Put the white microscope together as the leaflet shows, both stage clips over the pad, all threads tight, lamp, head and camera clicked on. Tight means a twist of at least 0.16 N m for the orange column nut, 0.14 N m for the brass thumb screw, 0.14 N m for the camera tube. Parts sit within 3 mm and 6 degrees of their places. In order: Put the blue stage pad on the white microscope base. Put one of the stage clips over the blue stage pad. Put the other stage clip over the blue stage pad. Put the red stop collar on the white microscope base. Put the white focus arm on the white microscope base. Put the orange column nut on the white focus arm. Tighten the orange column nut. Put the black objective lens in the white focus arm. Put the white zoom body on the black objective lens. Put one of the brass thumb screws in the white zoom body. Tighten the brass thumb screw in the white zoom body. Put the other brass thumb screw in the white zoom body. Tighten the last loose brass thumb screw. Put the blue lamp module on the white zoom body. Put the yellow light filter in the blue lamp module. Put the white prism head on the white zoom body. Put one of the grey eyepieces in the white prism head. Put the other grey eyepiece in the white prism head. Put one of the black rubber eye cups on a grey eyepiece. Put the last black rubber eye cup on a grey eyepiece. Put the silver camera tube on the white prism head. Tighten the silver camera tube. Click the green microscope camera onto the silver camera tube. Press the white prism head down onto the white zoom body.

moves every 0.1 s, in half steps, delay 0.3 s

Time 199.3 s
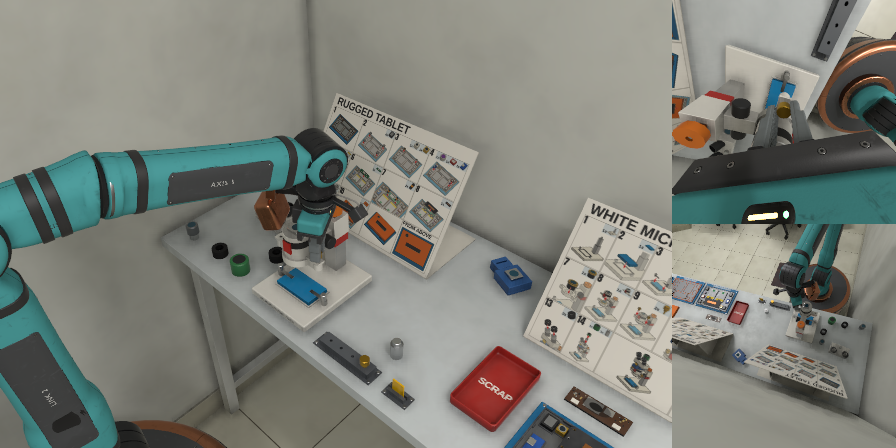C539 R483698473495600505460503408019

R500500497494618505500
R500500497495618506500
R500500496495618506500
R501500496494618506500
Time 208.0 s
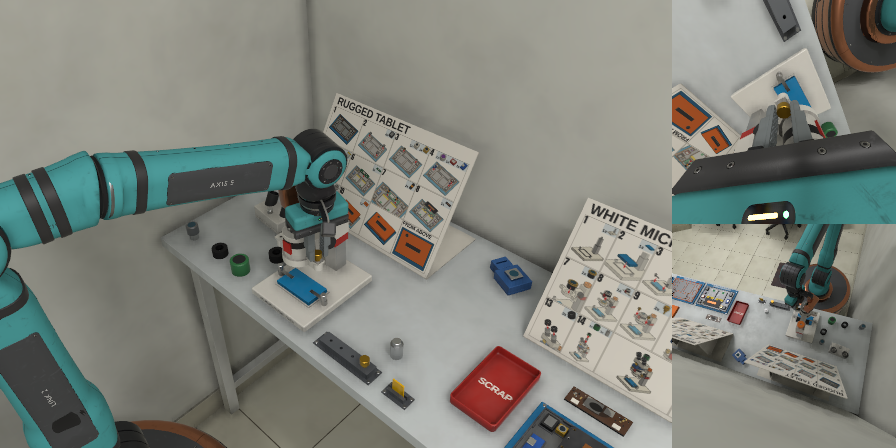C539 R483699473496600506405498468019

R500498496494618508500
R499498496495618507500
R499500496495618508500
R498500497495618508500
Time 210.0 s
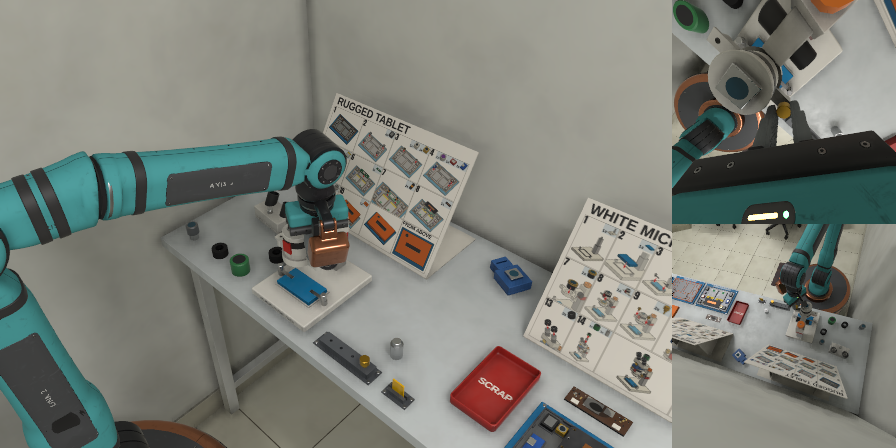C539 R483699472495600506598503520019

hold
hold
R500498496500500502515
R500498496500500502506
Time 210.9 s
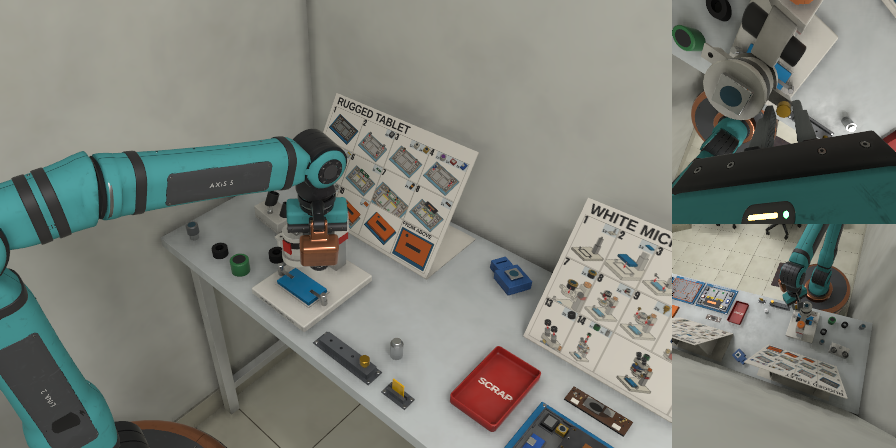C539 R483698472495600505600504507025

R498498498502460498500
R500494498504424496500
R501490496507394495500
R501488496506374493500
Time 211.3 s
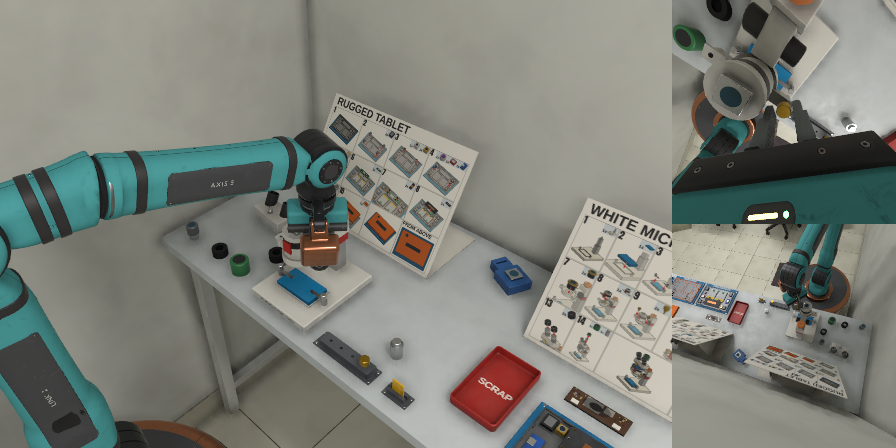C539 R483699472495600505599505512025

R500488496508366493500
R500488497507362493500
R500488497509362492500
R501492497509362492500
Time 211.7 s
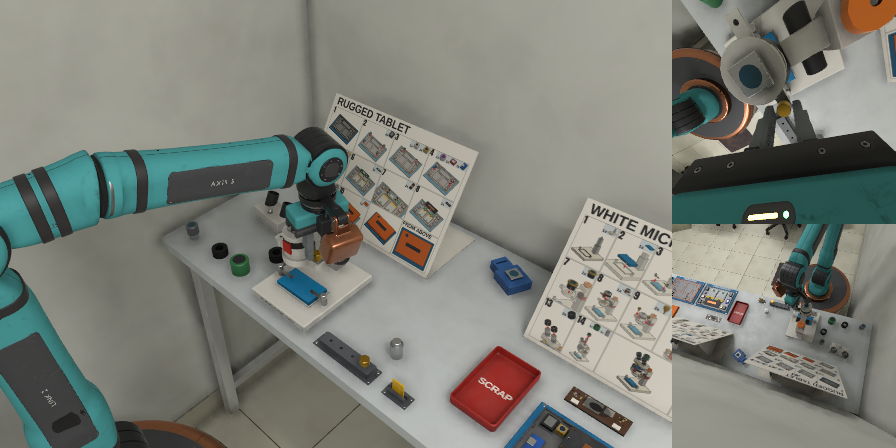C539 R483697472494600505582502558025

R501496497508362493500
R500498498507362493500
R500498498508362492500
R499498496508362492500
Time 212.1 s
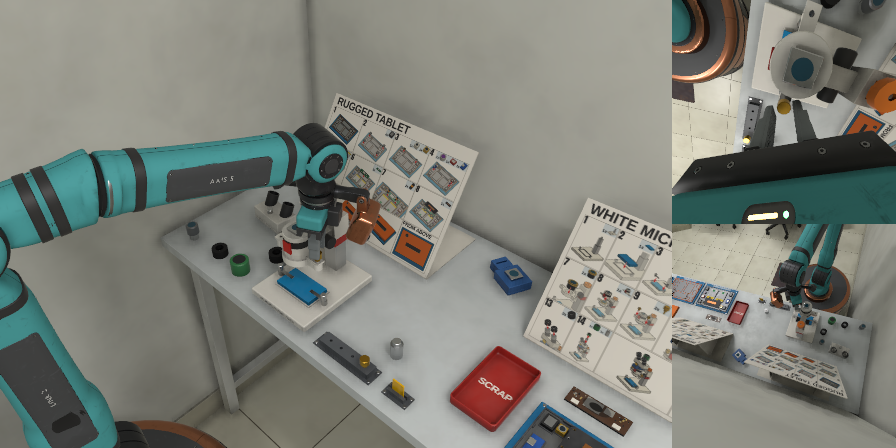C539 R483696472495600505516496599025

R500500496508362493500
R501500496508362493500
R500502497507362493500
R501500497508362493500
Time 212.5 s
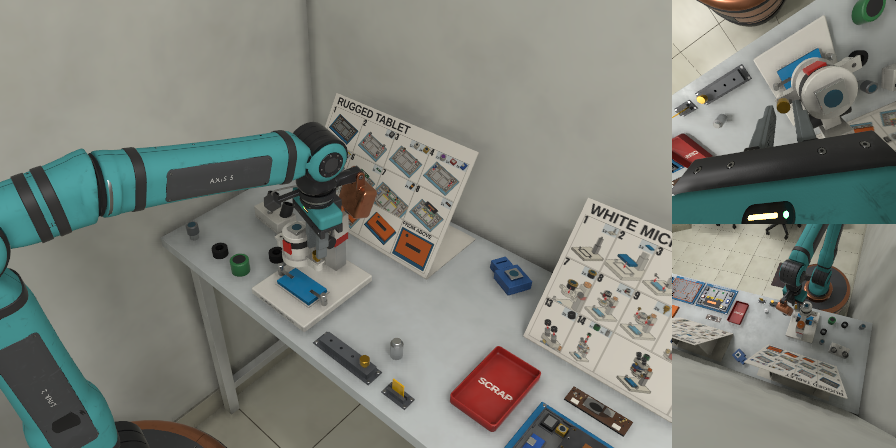C539 R483695472495600505441493580025

R499500498508362493500
R500502498507362493500
R500506498506362494500
R501510498508362494500
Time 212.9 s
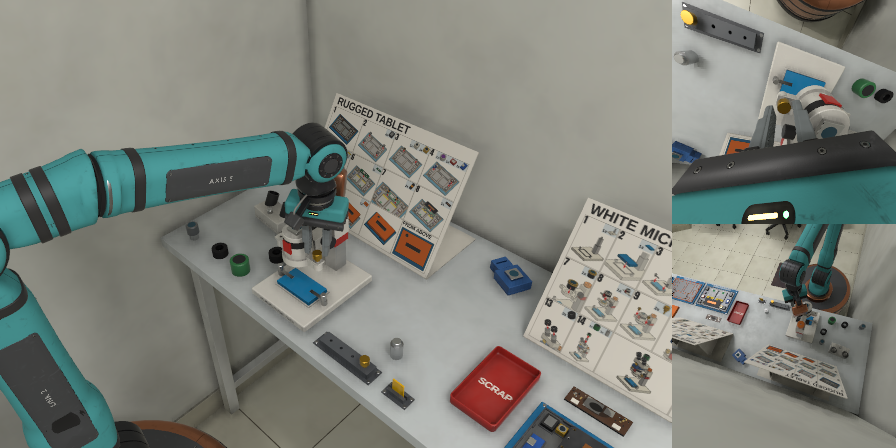C539 R483696472495600505400495503025

R501512498508362493500
R500512497508362493500
R497510497506366492500
R499508498506388494500
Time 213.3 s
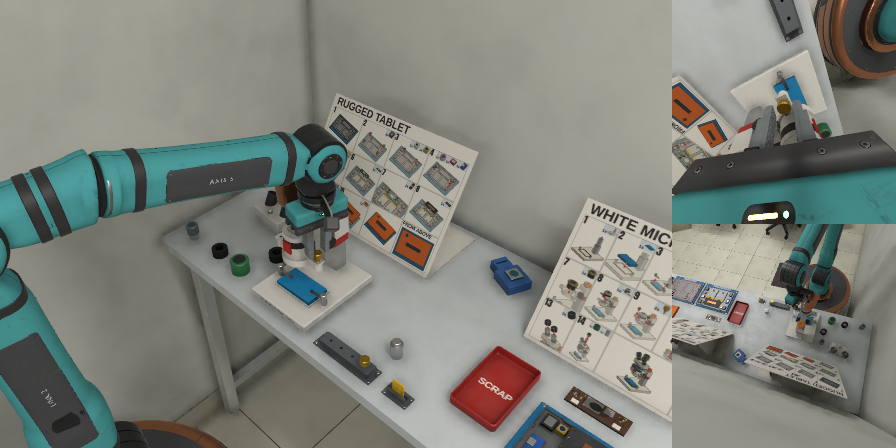C539 R483697473495600505428500431025

R499504498503418497500
R500502498502452498500
hold
hold
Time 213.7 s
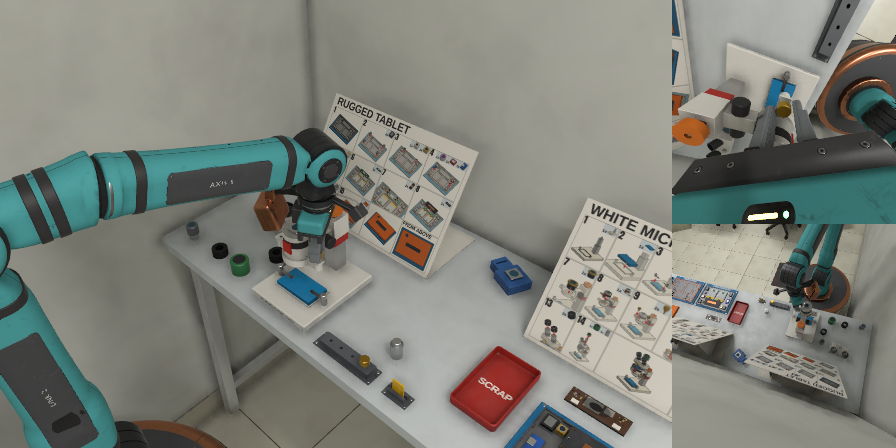C539 R483698473495600506492505400025

hold
hold
R500500496500500500496
hold
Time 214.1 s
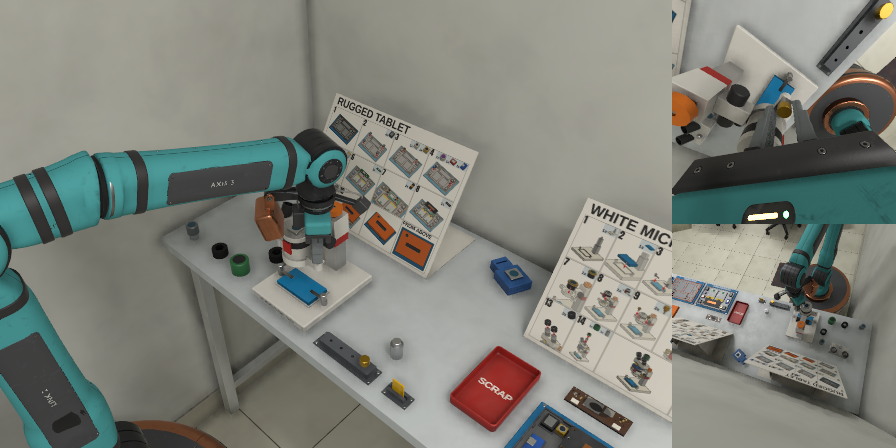C539 R483699473495600505507506400025

R500500496500500500496
R500498498500500500496
hold
R500498498502500500496
hold
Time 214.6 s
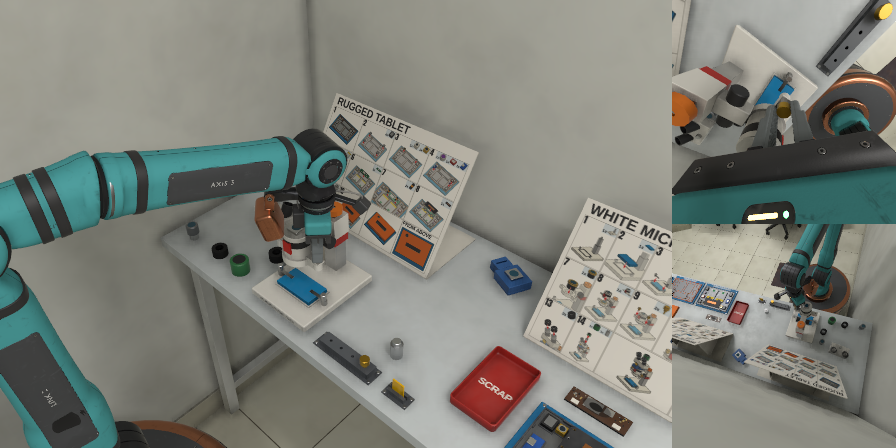C539 R483699473495600505507505400019

R500498498502500500505
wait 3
R500498498500516500500
R500498498500534502500
R500498498498566504500
R500498498496590506500
R500500498495608507500
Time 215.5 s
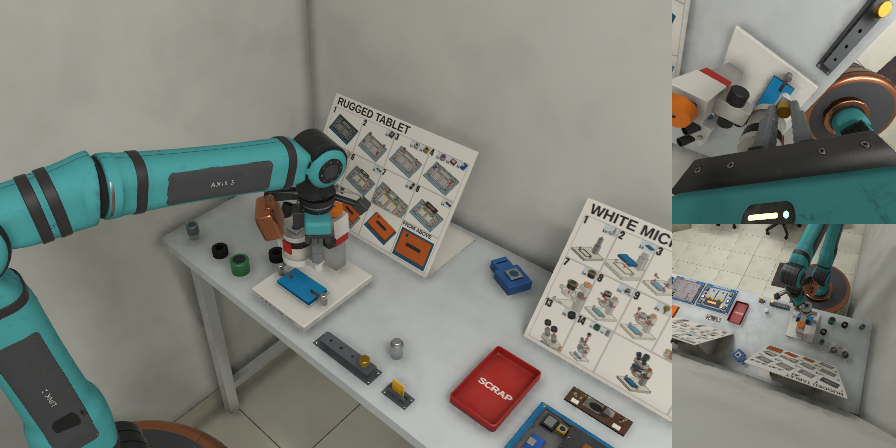C539 R483699473495600505503505400019

R501500498495614505500
R501500497495618504500
R501498497494618506500
R500498497494618505500
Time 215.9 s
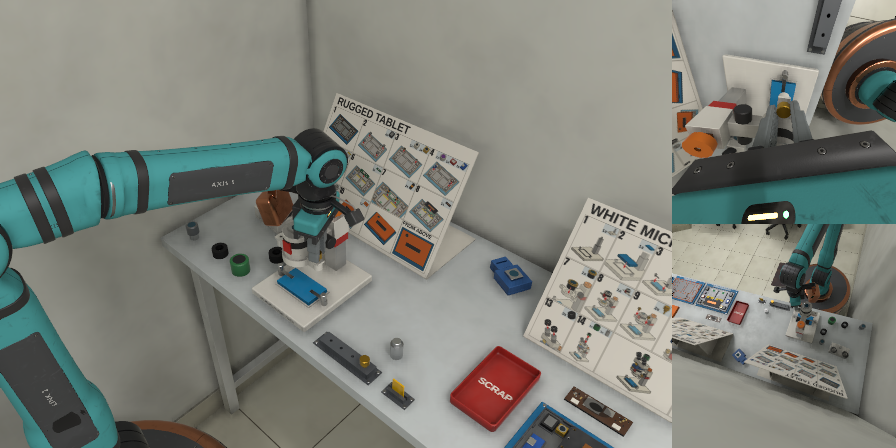C539 R483699473495600505454502411019

R500498497495618506500
R499498497494618506500
R499498497494618506500
R500498498495618507500
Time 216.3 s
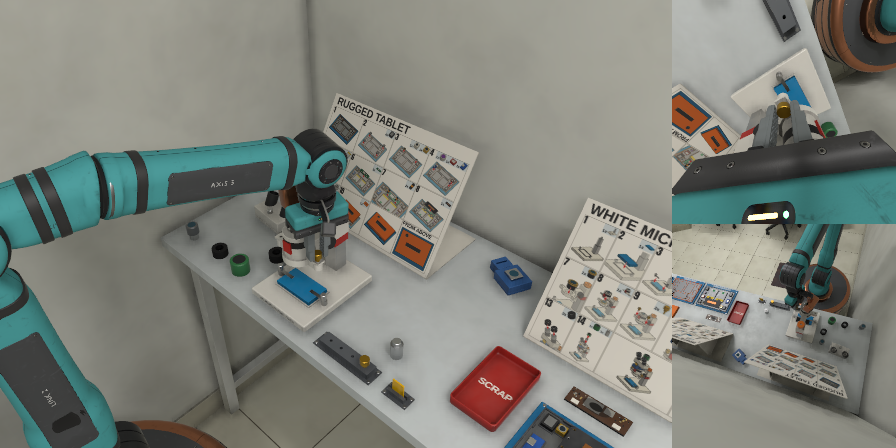C539 R483699473495600505408498460019

R500500498494618508500
R500498498495618507500
R499498498495618508500
R498498497495618508500
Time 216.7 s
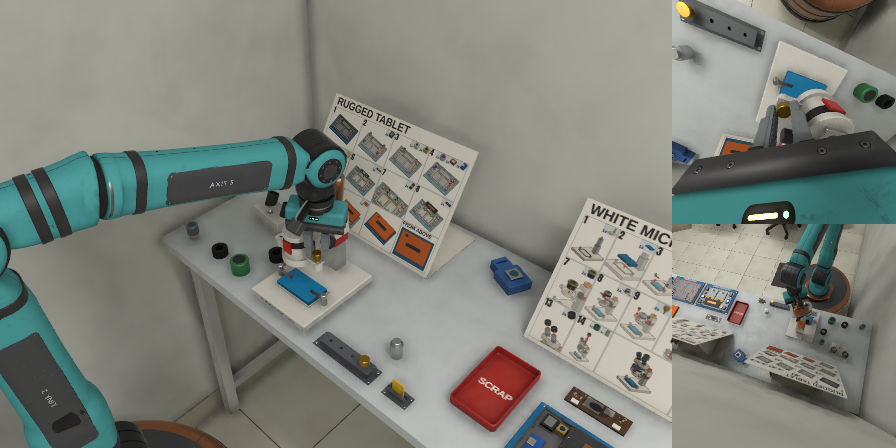C539 R483699473496600505407494535019

R499498496495618507500
R498498496495618506500
R498498496494618506500
R499498497493618506500
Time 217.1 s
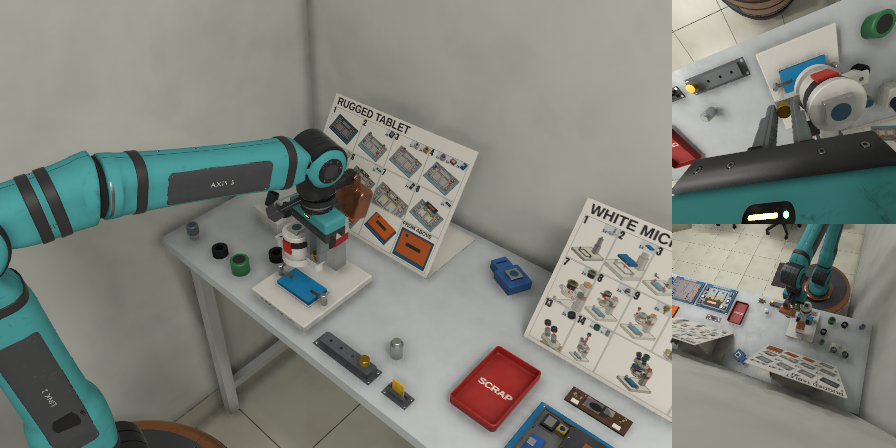C539 R483699472495600505443493582019

R498498498495618507500
R500498498494618508500
R500498498495618507500
R499500498494616506500
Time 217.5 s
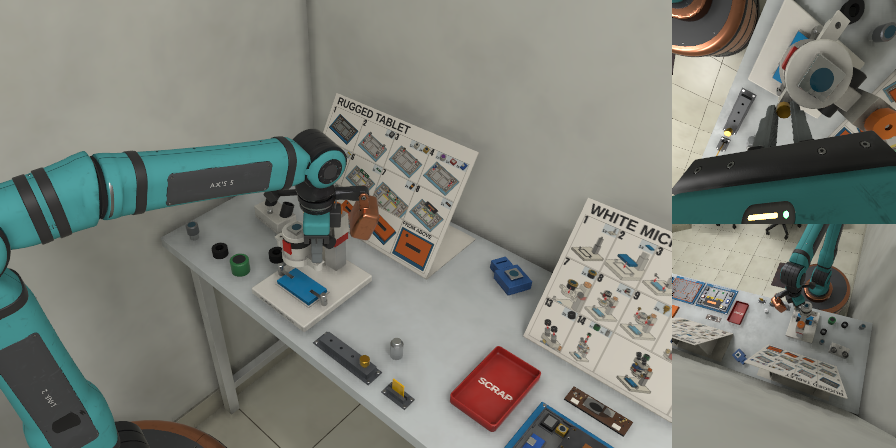C539 R483699472495600505516496599019

R499500498494616506500
R499500498493618508500
R500500497493614507500
R499500497496596507500
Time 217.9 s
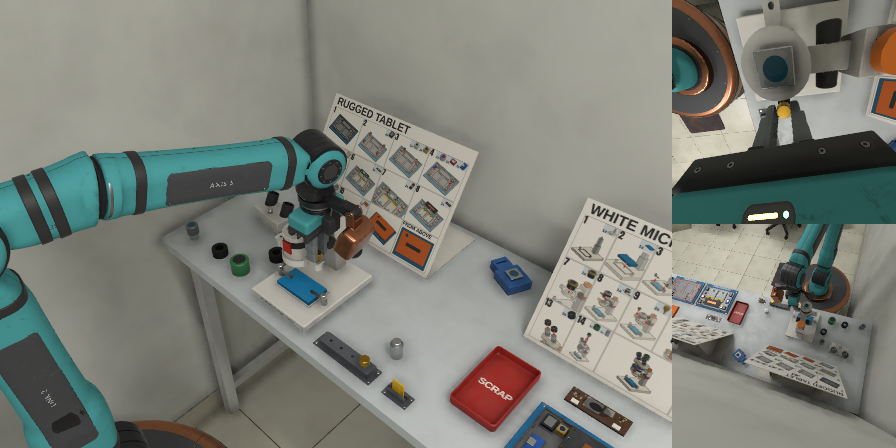C539 R483699472496600505574500567019

R501500498498570506500
R501500498499542504500
hold
hold
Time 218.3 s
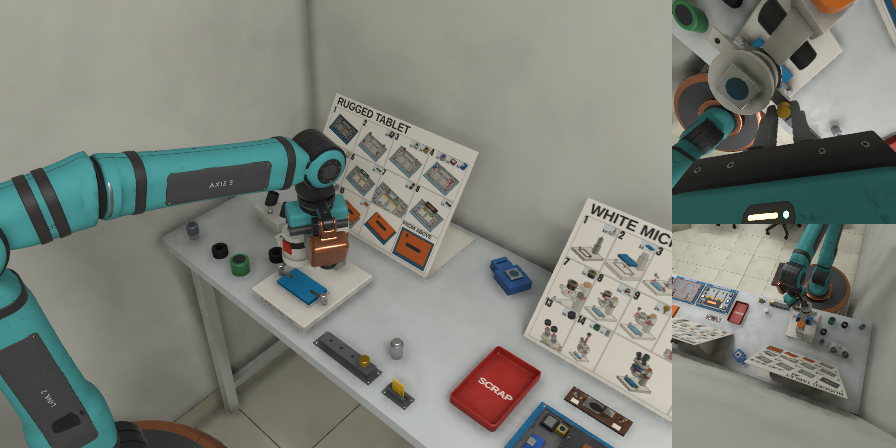C539 R483699472496600506599503516019

hold
R500498498500500502500
hold
hold
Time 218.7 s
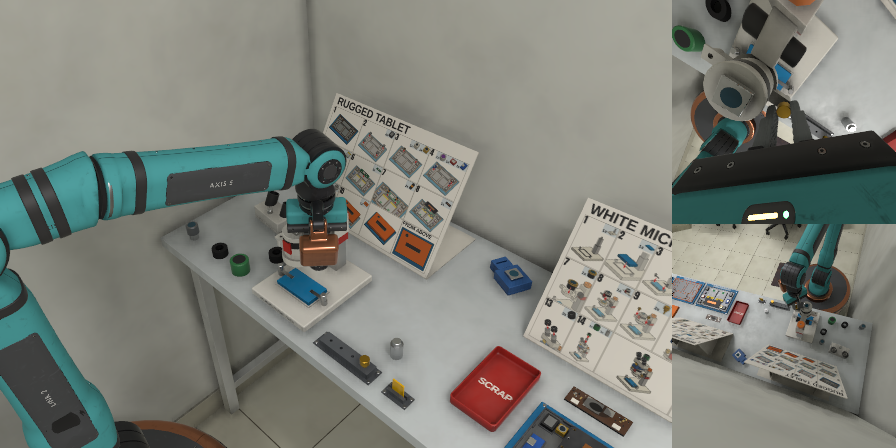C539 R483699472496600505600504507019

hold
R500498498500498502515
R500498498500498502506
hold
hold
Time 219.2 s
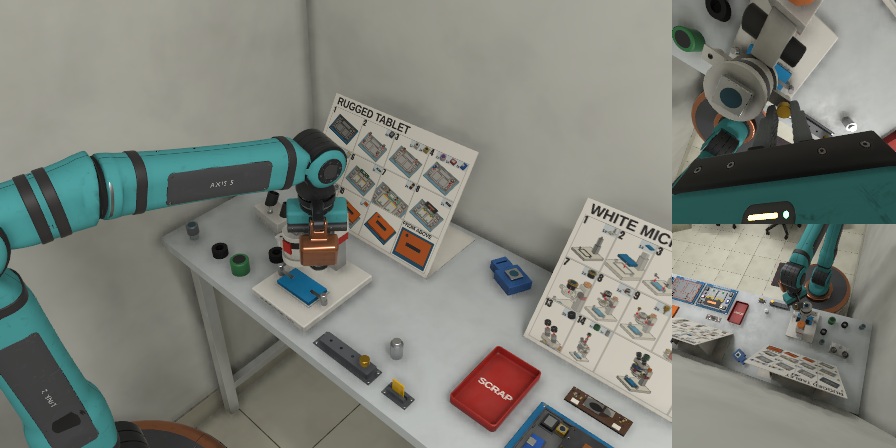C539 R483699472495600505600504507029

hold
hold
R498500496502482498500
R498500496502460498500
R498496496504424496500
